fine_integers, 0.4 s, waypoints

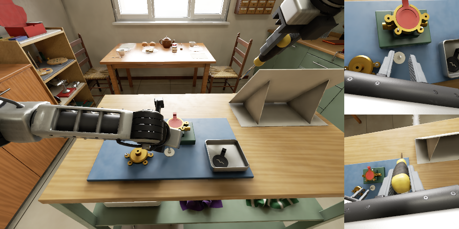R 481 -302 372, 58 1 -82, 2 -100 0, 29. L 436 -24 101, 52 -22 -83, -39 -92 0, 32. Base. Head -6 40. Camera 124 -8 477, 76 -8 -65, -10 -100 0
48073,-30216,37200,-29879,-363,-9485,2891,43561,-2429,10076,28384,-5765,8719,3211,0,0,0,-988,7039

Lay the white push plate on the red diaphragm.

48060,-30249,37210,-29879,-357,-9499,1890,42837,-2209,9188,28381,-5835,8655,3209,2,0,-1,-1004,7041
